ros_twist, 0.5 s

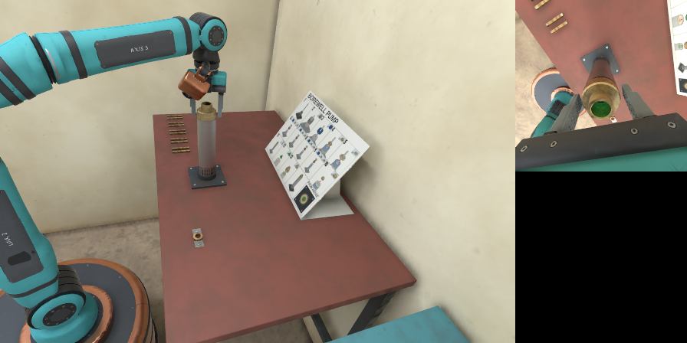R 472 334 253, 0 0 -100, 100 4 0, 67. Camera 559 -475 624, 9 81 -58, 99 -4 11

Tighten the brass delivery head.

twist: {linear: {x: 0.000, y: 0.000, z: 0.002}, angular: {x: 0.01, y: 0.01, z: 2.03}}
gripper: {position: 0.067}
